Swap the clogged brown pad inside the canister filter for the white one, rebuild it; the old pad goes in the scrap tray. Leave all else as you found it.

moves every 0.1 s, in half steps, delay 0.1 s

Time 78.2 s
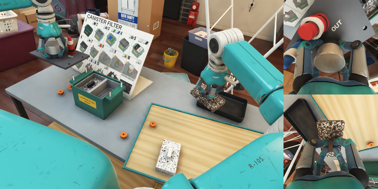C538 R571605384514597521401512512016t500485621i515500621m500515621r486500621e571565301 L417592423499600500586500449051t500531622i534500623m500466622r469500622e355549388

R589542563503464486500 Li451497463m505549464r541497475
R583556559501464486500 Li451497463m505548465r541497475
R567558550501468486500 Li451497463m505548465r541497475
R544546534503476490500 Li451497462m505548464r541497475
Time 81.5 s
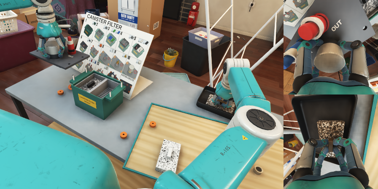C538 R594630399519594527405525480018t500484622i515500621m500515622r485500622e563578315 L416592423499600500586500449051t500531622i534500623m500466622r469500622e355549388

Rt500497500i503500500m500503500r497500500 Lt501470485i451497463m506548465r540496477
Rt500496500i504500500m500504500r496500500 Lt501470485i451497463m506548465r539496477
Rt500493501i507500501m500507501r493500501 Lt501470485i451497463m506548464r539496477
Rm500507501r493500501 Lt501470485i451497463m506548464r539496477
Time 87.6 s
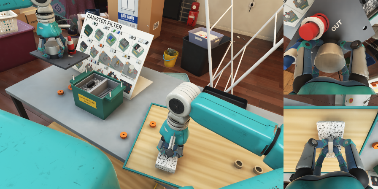C538 R528624336500600500457500590015t500485622i514500622m500514622r485500622e578569284 L417592423500600500586500449051t500531622i533500622m500467622r469500622e355549388

R477394519500506500500 Lt501471486i452496463m508548465r537494480
R468388530500508500500e477450549 Lt501471486i452496463m508548465r537494480
R453400546500506500500 Lt501471486i452496464m508548465r537494480
R439420561500506500500 Lt501471486i452496464m508548465r537494480
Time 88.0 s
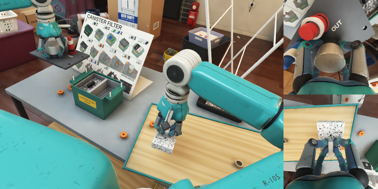C538 R522601343500600500462500592015t500485622i514500622m500514622r485500622e573559296 L417592423500600500586500449051t500531622i533500622m500467622r468500622e354549388

R426446574500508500500 Lt501471486i452496463m508548465r537494480
R417468582500508500500e427464596 Lt501471486i452496463m508548464r537494480
R415486586500506500500e423470586 Lt501471486i452496463m508548464r537494480
R415494587502506500500e415482584 Lt501471486i452496464m508548465r537494481
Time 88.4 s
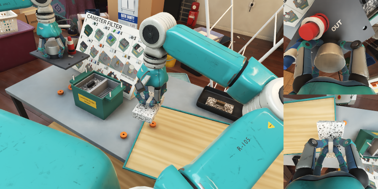C538 R505592360500600499467501594015t500485622i514500622m500514622r485500622e557553317 L416592423500600500586500449051t500531622i533500622m500467622r468500622e355549388

R415498587502508500500 Lt501471486i452496463m508548465r537494480
R413498587502508500500 Lt501471486i452496463m508548465r537494480
R413498585502506500500 Lt501471487i452496464m508548465r537494481
R415502586502506500500 Lt501471486i452495464m508548465r537494481
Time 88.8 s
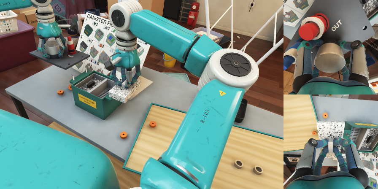C538 R486592380500600499472501596015t500485622i514500622m500514622r485500622e536552333 L416592423500600500586500449051t500531622i533500622m500467622r468500622e354549388

R417512586502506500500 Lt501471486i452495463m508548465r537494481
R432526570502504500500 Lt501471486i452495463m508548465r537494481
R464540538 Lt501471486i452495463m508548464r537494480
R489542511 Lt501471487i452495464m508548465r537494481
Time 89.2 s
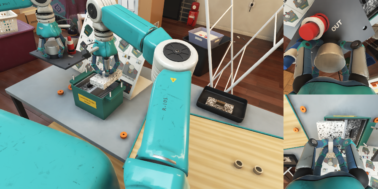C538 R470596396501600499476501597015t500485622i514500622m500514622r485500622e515555341 L416592423500600500586500449051t500531622i533500622m500467622r468500622e354549388

R500530500 Lt501471486i452495464m508548465r537494481
R500514498 Lt501471486i452495463m508548465r537494481
R500506498 Lt501471486i452495463m508548464r537494480
Lt501471487i452495464m508548465r537493481
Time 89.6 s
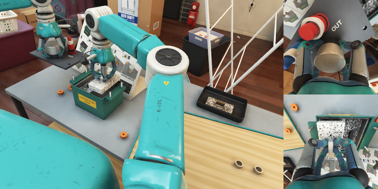C538 R469602397500600500475501597015t500485622i514500622m500514622r485500622e516558342 L416592423500600500586500449051t500531622i533500622m500467622r468500622e354549388

Lt501471486i452495464m508548465r537493481
Lt501471486i452495463m508548465r537493481
Lt501471486i452495463m508548465r537493481
Lt501471487i452495464m508548465r537493481
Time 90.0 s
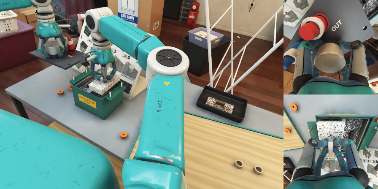C538 R470603397500600500475500597015t500485622i514500622m500514622r485500622e516558342 L416592423500600500586500449051t500531622i533500622m500467622r468500622e354549388

R500498498 Lt501471487i452495464m508548465r537493481
R500502496 Lt501471487i452495464m508548465r537493481
R500508496 Lt501471486i452495463m508548465r537493481
R498508496502502500500e506500498 Lt501471486i452495463m508548465r537493481
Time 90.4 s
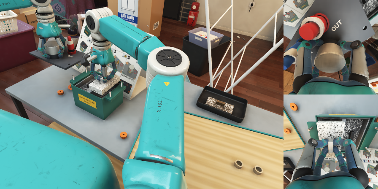C538 R470603397500600500475500597015t500485622i514500622m500514622r485500622e516559342 L416592423500600500586500449052t500532622i533500622m500467622r468500622e354549388

R498508496e506500498 Lt501471486i452495464m508548465r537493481
R500506498e502500500 Lt501471486i452495464m508548465r537493481
R500508498e500506502 Lt501471486i452495463m508548465r537493481
R498508498 Lt501471486i452495463m508548465r537493481
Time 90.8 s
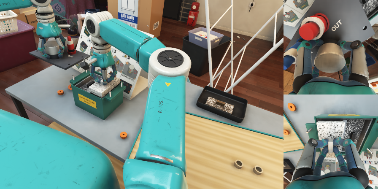C538 R470606397500600500476500597015t500485622i514500622m500514622r485500622e517559342 L416592423500600500586500449052t500532622i533500622m500467622r468500622e354549388

R498508498 Lt501471486i452495463m508548465r537493481
R500508498 Lt501471486i452495464m508548465r537493481
R500508498 Lt501471486i452495464m508548465r537493481
R500508498 Lt501471486i452495463m508548465r537493481
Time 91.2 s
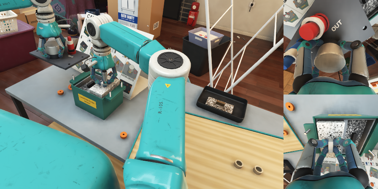C538 R470609397500600500476500597015t500485622i514500622m500514622r485500621e518561342 L416592423500600500586500449052t500532622i533500622m500467622r468500622e354549388

R498508498 Lt501471486i452495463m508548465r537493481
R498508498 Lt501471487i452495464m508548465r537493481
R500506498 Lt501472486i452495464m508548465r537493481
R500506498 Lt501472486i452495463m508548465r537493481
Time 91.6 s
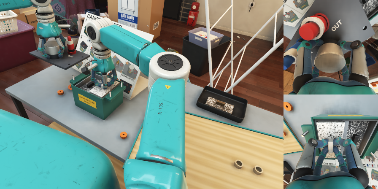C538 R470611397500600500476500597015t500485622i514500622m500514622r485500621e518562342 L416592423500600500586500449052t500532622i533500622m500467622r468500622e354549388

R500508498 Lt501471486i452495463m508548464r537493480
R500508496 Lt501472487i452495464m508548465r537493481
R500508496 Lt501472486i452495464m508548465r537493481
R500508498 Lt501472486i452495463m508548465r537493481
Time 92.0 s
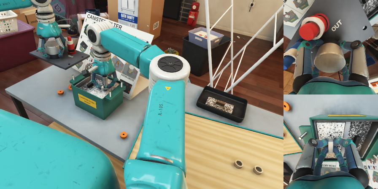C538 R470613397500600500476500597015t500485622i514500622m500514622r485500621e518563342 L416592423500600500586500449052t500532622i533500622m500467622r468500622e354549388

R498508498 Lt501472486i452495463m508548464r537493480
R498508498 Lt501472487i452495464m508548465r537493481
R500508498 Lt501472486i452495464m508548465r536493481
R500506498 Lt501472487i452495464m508548465r536493481
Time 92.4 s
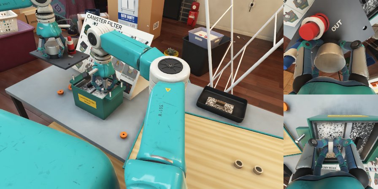C538 R470616397500600500476500597015t500485622i514500622m500514622r485500621e518565342 L416592423500600500586500449052t500532622i533500622m500467622r468500622e354549388

R500506498 Lt501472486i452495463m508548465r537493481
R500508498t500509495i488499494r512499494 Lt501472486i452495463m508548465r537493481
R500506498 Lt501472487i452495464m508548465r537493481
R498502498 Lt501472487i452495464m508548465r536493481
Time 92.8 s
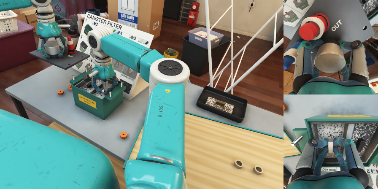C538 R470618397500600500476500597015t500486622i514500622m500514622r485500621e518566342 L416592423500600500586500449052t500532622i533500622m500467622r468500622e354549388

R500496498 Lt501472487i452495464m508548465r536493481
R500496498 Lt501472486i452495463m508548465r536493481
Lt501472486i452495463m508548465r536493481
Lt501472486i452495463m508548465r536493481
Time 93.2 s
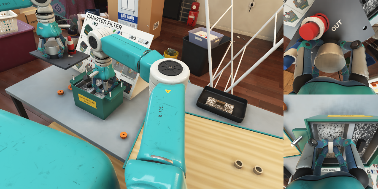C538 R470618397500600500476500597015t500486622i514500622m500514622r485500621e518566342 L416592423500600500586500449052t500532622i533500622m500467622r468500622e354549388

Lt501472487i452495464m508548465r536493481
Lt501472487i452495464m508548465r536493481
Rt500505498i493499497m500493497r507499497 Lt501472486i452495463m508548465r536493481
Rt500501500i499500500m500499500r501500500 Lt501472486i452495463m508548465r536493481
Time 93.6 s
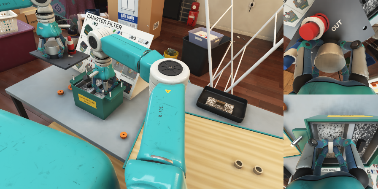C538 R470618397500600500476500597015t500486622i514500622m500514622r485500622e518566342 L416592423500600500586500449052t500532622i533500622m500467622r468500622e354549388

Rt500499500i501500500m500501500r499500500 Lt501472487i452495464m508548465r536493481
Rt500498500i502500500m500502500r498500500 Lt501472487i452495464m508548465r536493481
Rt500496499i503500499m500503499r497500499 Lt501472487i452495464m508548465r536493481
Rt500495500i505500500m500506500r495500500 Lt501472486i452495463m508548465r536493481
Rt500494501i507500501m500507501r493500501 Lt501472486i452495463m508548465r536493481
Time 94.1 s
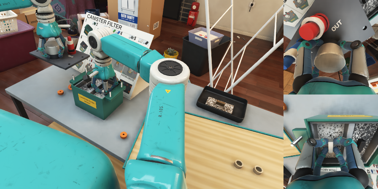C538 R470618397500600500476500597024t500481622i518500622m500518622r482500622e518566342 L416592423500600500586500449052t500532622i533500622m500467622r468500622e354549388

Ri505500501r495500501 Lt501472487i452495464m508548465r536492481
Rt500496501i504500501r496500501 Lt501472487i452495464m508548465r536492481
Rt500496501i504500501m500504501r495500502 Lt501472487i452495464m508548465r536492481
Ri504500501r494500502 Lt501472486i452495463m508548465r536492481
Rt500497501i505500501m500505501r494500502 Lt501472486i452495463m508548465r536492481
R498490498r493500501 Lt501472487i452495464m508548465r536492481
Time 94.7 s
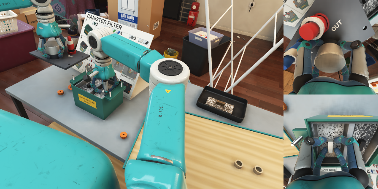C538 R470618397500600500476500597031t500476623i521500622m500521622r479500622e518566342 L416592423500600500586500449052t500532622i533500622m500467622r468500622e354549388

R500474498i506500502m500506502r493500502 Lt501472487i452495464m508548465r536492481
R500452498t500500501r493500502 Lt501472487i452495464m508548465r536492481
R500432496t500501500i500500501m500501500r499500500 Lt501472486i452495463m508548465r536492481
R511422489500492500500i498500499m500498499r502500499 L504494494t501472486i452495463m508548465r536492481
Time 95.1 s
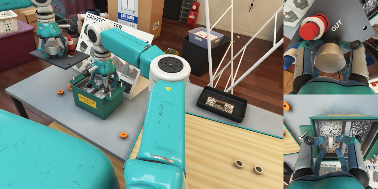C538 R470609397500600500476500597038t500475624i526500624m500526624r473500624e518561342 L417592423500600500586500449052t500532622i533500622m500467622r468500622e354549388

R537424476500476500500t500501499r503500499 L515494487t501472487i452495464m508548465r536492481
R564442461500458500500i498500499 L529494480t501472487i452494464m508548465r536492481
R587472451500444500500m500499500e594486463 L544492472t501472486i452494463m508548465r536492481
R599494443500436500500r501500500e605504456 L554494465t501472486i452494463m508548465r536492481
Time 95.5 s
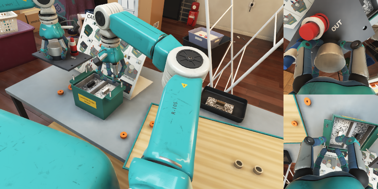C538 R483597389500600501449499586035t500476623i524500623m500524623r475500623e532556336 L422592419500600500586500449052t500532622i533500622m500467622r468500622e358548389

R603496442500432500500e603512448 L565496455t501472487i452494464m508548465r536492481
R601500441500432498500e593510441 L573496452t501472487i452494464m508548465r536492481
R599504441500430498500 L573494452t501472487i452494464m508548465r536492481
R591522447500424500500 L573494452t501472487i452494464m508548465r536492481
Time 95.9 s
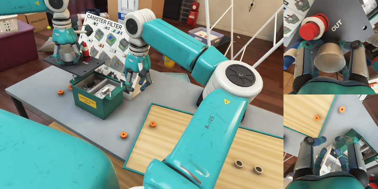C538 R506598377500600501413499549035t500476623i524500623m500524623r476500623e553558323 L438592410500600500586500449052t500532622i533500622m500467622r468500622e369547390

R574554458498418498500 L573494452t501472487i452494464m508548465r536492481
R552582471498416498500 L573500454t501472486i452494463m508548465r536492481
R523600485500422500500 L569508456t501472487i452494464m508548465r536492481
R506596494500436500500 L556516463t501472487i452494464m508548465r536492481
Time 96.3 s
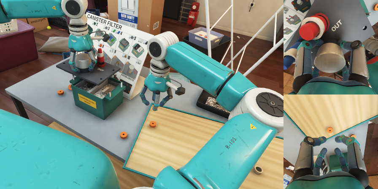C538 R517615370499600500401500489035t500476623i524500623m500524623r476500623e564570314 L454594400500600500586500449052t500532622i533500622m500467622r468500622e384547390

R500570498500456498500 L529522480t501472487i452494464m508548465r536492481
R498542500500474498500 L508520492t501472487i452494464m508548465r536492481
R498518500500488500500e500504500 L500510496t501472487i452494464m508548465r536492481
R500506498502496500500 Lt501472486i452494463m508548465r536492481
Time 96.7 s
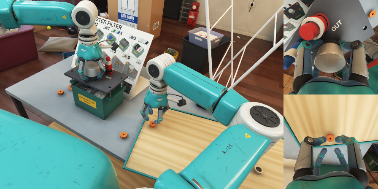C538 R517627370500600500406500467035t500476623i524500623m500524623r476500623e564575314 L458599397500600500586500449052t500532622i533500622m500467622r468500622e387549390

Lt501472487i452494463m508548465r536492481
R498496496500500500500 Lt501472487i452494464m508548465r536492481
Lt501472487i452494464m508548465r536492481
R500496498 Lt501472487i452494464m508548465r536492481
L498496498t501472487i452494463m508548465r536492481
